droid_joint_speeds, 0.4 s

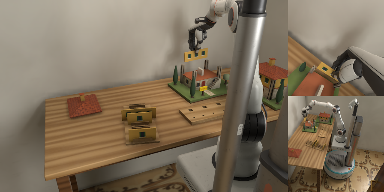R joints 24 19 80 8 55 -53, 720 -200 212, 5 -2 -100, 100 7 5, 0, tips 21 56 176, 33 77 178, 9 77 177, -14 60 80, -31 59 72. Torso joints 374. Base. Camera -460 531 621, 84 -29 -46, -34 -94 -3

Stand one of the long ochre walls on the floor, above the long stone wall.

[0.00, 0.00, 0.01, 0.01, -0.02, 0.00, 1.00, 0.000, 0.000, 0.000, 0.000, 0.000, 0.000, 0.000, 0.000, 0.000, 0.000, 0.000, 0.000, 0.000, 0.000, 0.000, 0.000, 0.000, 0.000, 0.000]
